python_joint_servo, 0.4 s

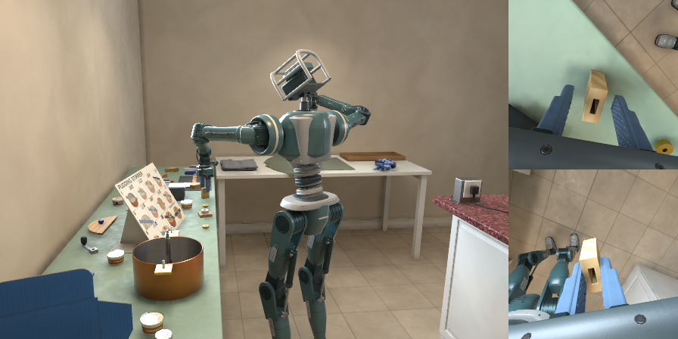R joints 120 78 -95 115 -73 110 34, 351 -365 345, 0 0 -100, 10 -99 0, 17. L joints 90 32 -118 71 100 -64 -52, 551 232 54, 0 1 -100, -100 -2 0, 46. Torso joints 491. Base. Camera -1369 1329 654, 78 -58 -22, -60 -80 1
right.servo_j([2.096, 1.364, -1.649, 2.006, -1.278, 1.920, 0.589])
right.gripper.move(0.017)
left.servo_j([1.564, 0.550, -2.063, 1.231, 1.738, -1.109, -0.904])
left.gripper.move(0.046)
torso.move(0.491)
base.move(0.000, 0.000, 0.000)

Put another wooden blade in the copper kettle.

right.gripper.move(0.000)
left.servo_j([1.555, 0.547, -2.062, 1.226, 1.734, -1.102, -0.905])
left.gripper.move(0.006)
base.move(0.000, 0.000, -0.001)
